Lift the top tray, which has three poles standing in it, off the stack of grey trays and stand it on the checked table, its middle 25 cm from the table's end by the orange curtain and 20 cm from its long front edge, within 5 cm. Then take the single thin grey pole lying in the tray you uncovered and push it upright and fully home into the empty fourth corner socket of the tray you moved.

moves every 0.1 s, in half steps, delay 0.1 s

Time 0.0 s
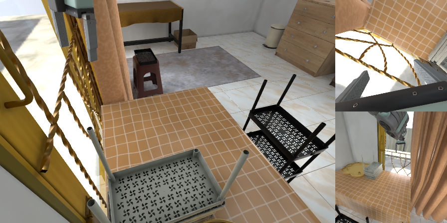C542 R437553373484599496584512447110e501489390

hold
B500503500
B499512500
B498524500
B497536500
B496545499
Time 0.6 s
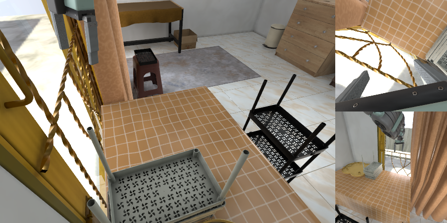C542 R439553368484599496584512447110e504489385

B495553499
B495559499
B495562499
B495563499
B495562500
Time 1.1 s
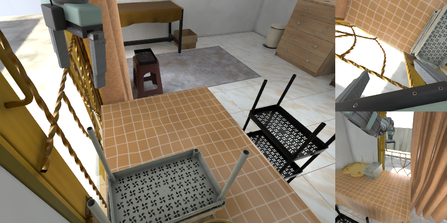C542 R453553338484599496584512447110e516489358

B495559500
B495553499
B496545499
B497536499
B498525500
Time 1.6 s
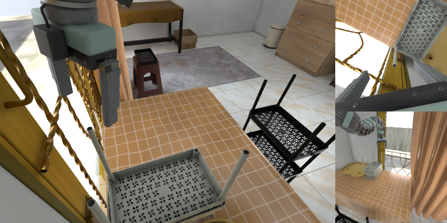C542 R465553311484599496584512446110e528489329

B499514500
hold
hold
hold
hold
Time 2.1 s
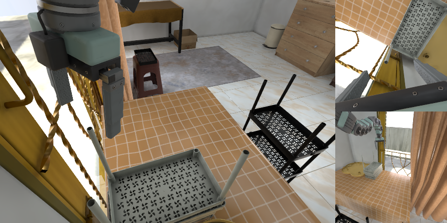C542 R467553307484599496584512446110e531489323

hold
R521506511497508503488e533512494
R543510522493514506470e566530471
R557514530491520505500e579536451
R560516534491522505500
R566520539491524505461
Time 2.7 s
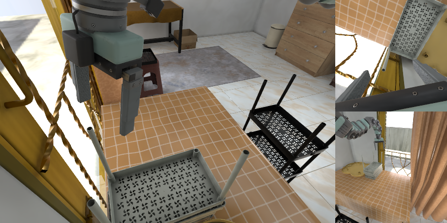C542 R473554309481598494580512441106e542494317

R574530542489528506500
R575538542489530506465
R574558542491532507500
R562574534491532507475e567586491
R543588527491530507500e558608511
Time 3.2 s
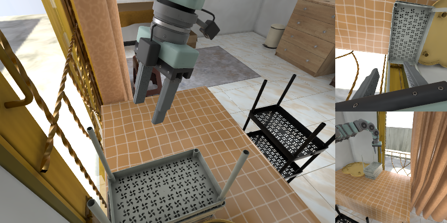C542 R491562320472595487561507421061e563501306

R523592518492528508488e554594516
R515602506493524506500e549574512
R506600500493522506500e543572516
R502584501493518506500e535558515
R501564503495514507500
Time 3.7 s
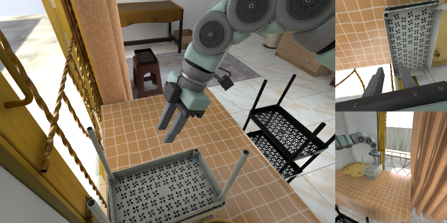C542 R500590325463592487537502407035e576525310

R502536496496508505500
R498510499498502504497
R497498501
hold
hold
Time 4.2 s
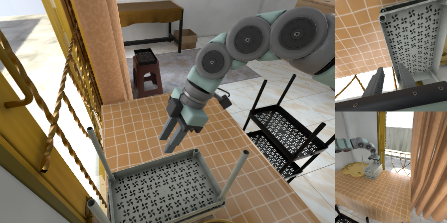C542 R501598325460591487531500405033e580530311

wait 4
R499500502
hold
hold
hold
R487528495500500500496
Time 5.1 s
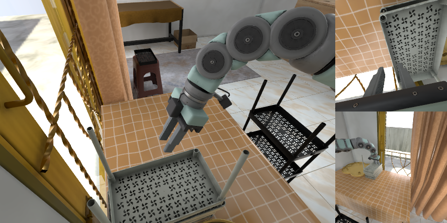C542 R500598325460591487531500405032e580530311

R474558489500498500490
R470568488
R470564488500498500486
R474554489499498502500
R479542493
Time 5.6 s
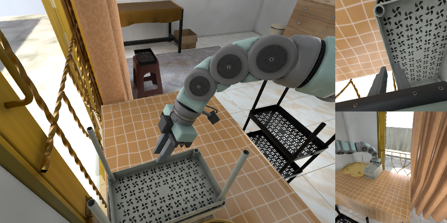C542 R496610323461591487532500405021e575536315

R491526496
hold
hold
R501500498500500500482
hold
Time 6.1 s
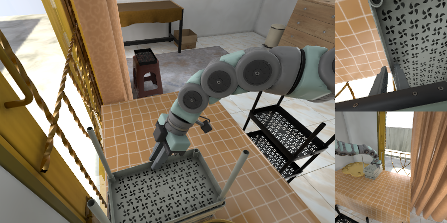C542 R492618322460591486533500406018e574539318

hold
hold
hold
hold
R500498500
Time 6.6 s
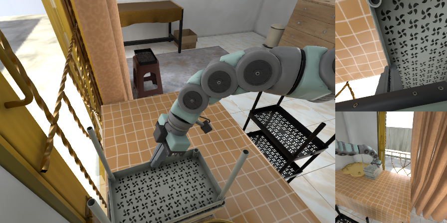C542 R492618322460591486533500406002e574539318

R500492500
R500484500
R500474500
R498464499
R498460499
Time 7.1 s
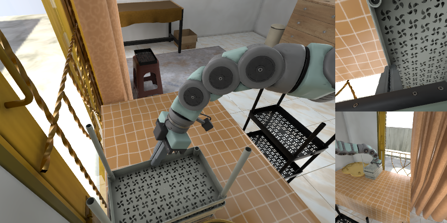C542 R492615322460591486533500406002e574537317

R498462499
R500478500
R498492499
hold
hold
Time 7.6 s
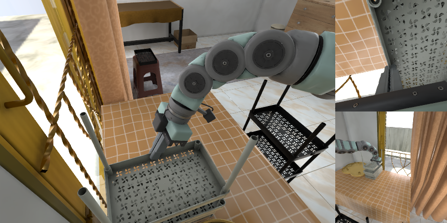C542 R492607322460591487533500406002e574534315

hold
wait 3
R509498515497506501500
R519498532497514501500
R531500550500524500500
R537498563501530498500
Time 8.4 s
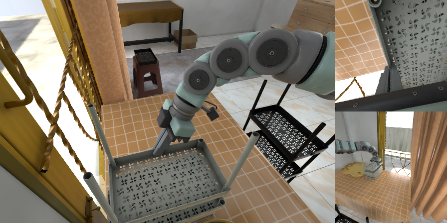C542 R495607326459590488526499403002e576534315

R543498574501534498500
R546500578501536498500
R549500581503536499500
R547498578503536499500
R549500579501538498500
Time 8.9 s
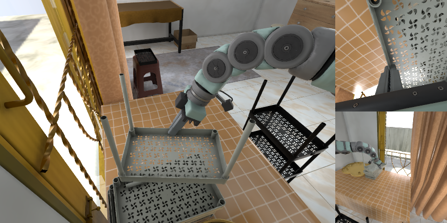C542 R507607346457590502495499400002e583534314

R549500579500538500500
R549498579500536500500
R549498579501536498500
R549498581501536498500
R550498577500536500500
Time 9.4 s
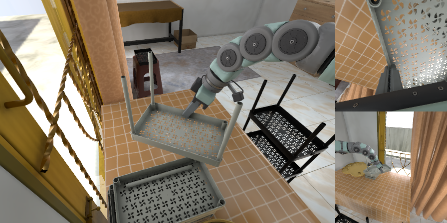C542 R520607367460591516462499408002e587533316

R550498577500536500500
R548500577501536498500
R547504578501538498500
R549510579500538500500
R552522578500536500500e496518531
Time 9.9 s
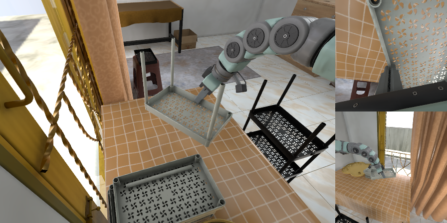C542 R534607388468591528433499426002e586532320

R552534574500534500500
R546550567500530500500
R539562557499528502500
R533572551499524502500e494532534
R528578538499518502500e486526533
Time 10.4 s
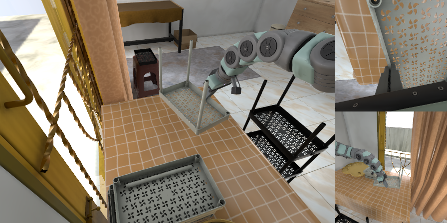C542 R545618405477591536415500447002e584539330

R520576530499514502500e483520530
R518570520499512502500e486520529
R512560512e490518524
R505552504499502502500e494516519
R500544500e498516516
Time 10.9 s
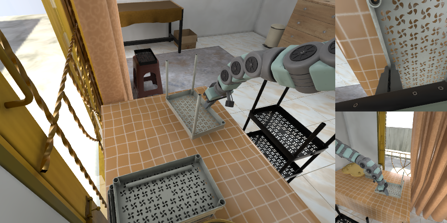C542 R550638413483591538409500459002e580546338

R499538497e499514513
R499534497e500512511
R499526497e498510510
R498514499
hold
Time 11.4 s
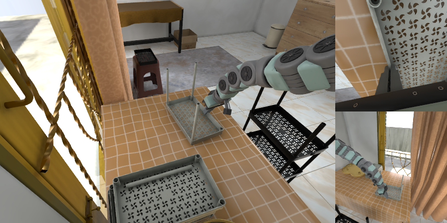C542 R551649413483591539409500459002e579549342

hold
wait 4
R500502500500500500520
hold
hold
hold
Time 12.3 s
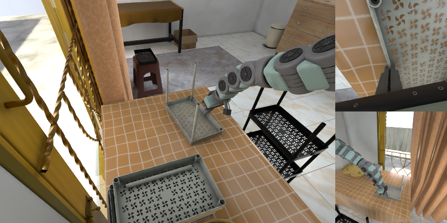C542 R551649413482591538409500459002e579550343

hold
hold
hold
hold
R501494498
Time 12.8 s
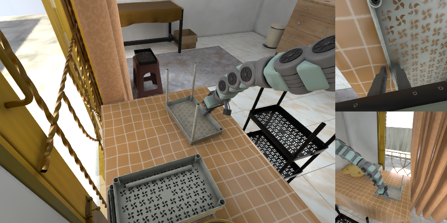C542 R551649413482591538409500459022e579550343

R504470486e490476476
R511446474500498500500e489458459
R519430460500490500500
R523428449501478498500
R525434445501470498500
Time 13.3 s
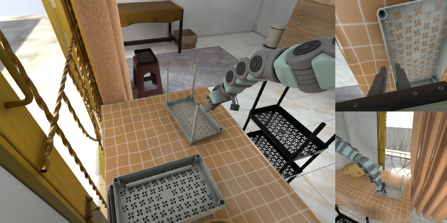C542 R552639408480591537410499456022e579543335

R524442447501466498500
R523446445501464498500
R521446444501464498500
R515452443499464497500e564488462
R507456442499466497500e578506468
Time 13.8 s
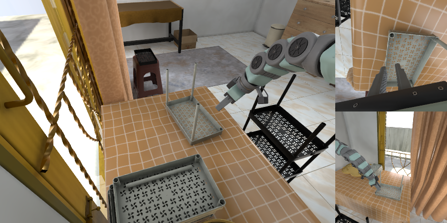C542 R559621392468590529431499428022e591534320

R497456440501464498500e586512475
R485458433501464498500e579506481
R469464424501462498500e564504488
R456468419500462500500e549502492
R445476414500464500500e525500493
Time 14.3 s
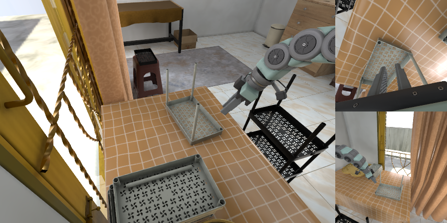C542 R555610374462591518458501409022e611535314

R437482413498466499500e501498492
R430488414497468501500
R426492417499470502500
R424492416500470500500
R426494417498470499500
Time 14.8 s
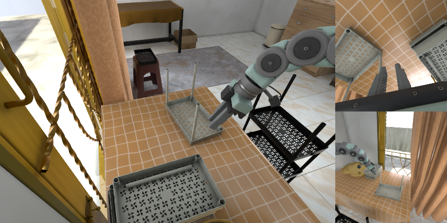C542 R538606351459591506487501401022e611535311

R425492419497470501500e458506496
R426494417497470501500
R428494418498470499500
R424490418497472501500
R427492420497472501500
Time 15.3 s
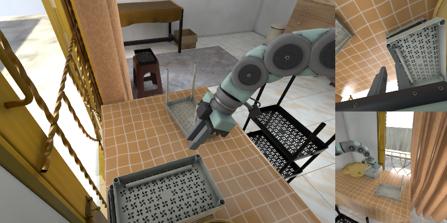C542 R518605329460592495514501401022e598535308

R431492426499472502500
R446494443499478502500
R464494461497486501500
R482496482497492501500
hold
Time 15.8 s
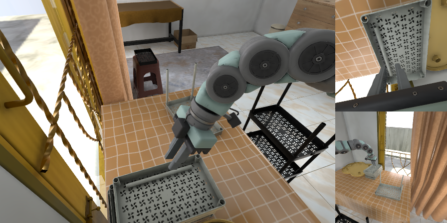C542 R504604314462592488532500405022e586534307

hold
hold
R480518500499502502500
R462536502498502504500
R449548503498502506500
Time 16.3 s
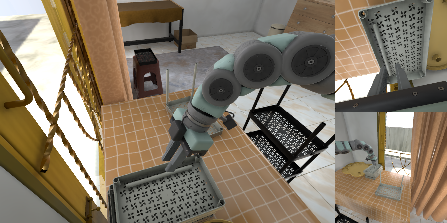C542 R501606313461591487532500405022e584535308

R447552502497500507500
R455550503
R471548503498502504500
R486544498
R490536498
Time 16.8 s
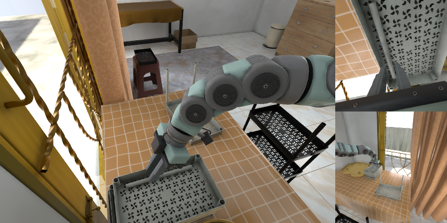C542 R490620314458590486531500405022e575541316

R494532498
R496526500499500502500
R498516499
R498504499
hold
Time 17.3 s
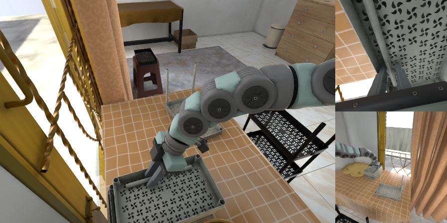C542 R489627313457589486531500405022e573544319

R500498500499500502478
hold
R500500500500500500500
R497500501
hold
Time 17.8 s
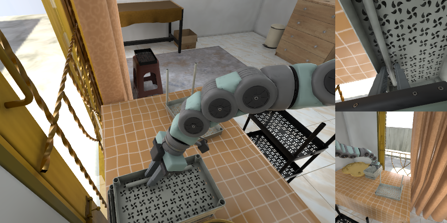C542 R489626314457589486531500405015e574545319

hold
hold
hold
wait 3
R500470500
R502438501503498499500
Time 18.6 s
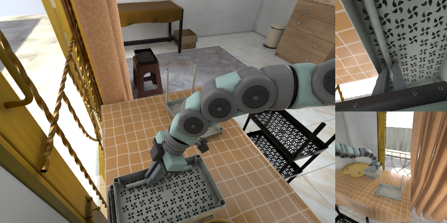C542 R489626314457589486532500405011e574544319

R513424499510490498500
R524428504518482492500
R534440506524478490500
R537452509525474491500
R542466518528472490500
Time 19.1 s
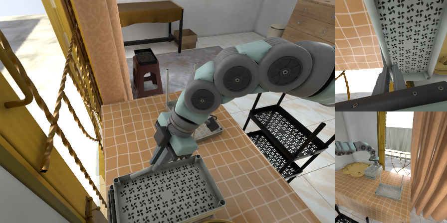C542 R495607315461592492544510411011e577537311

R544474525528472490500
R543484531528472490500
R546492536528474490500
R547498539528472490500e526520511
R549502542528472490500
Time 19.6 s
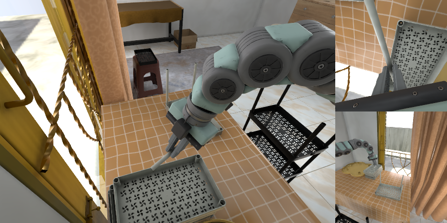C542 R505602322468595504564525427011e583536309

R548502546527472492500
R549504542528472490500
R551504545528472490500
R546500545527474492500
R546502545527474492500
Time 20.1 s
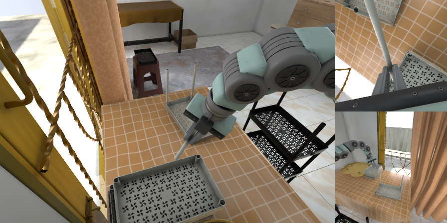C542 R519602334472594521583534456011e592543313

R549502544528472490500e543516516
R548500546528472490500e546512509
R544500545527474492500e549510503
R544502545527474492500e552510505
R546506545527474492500e557516519
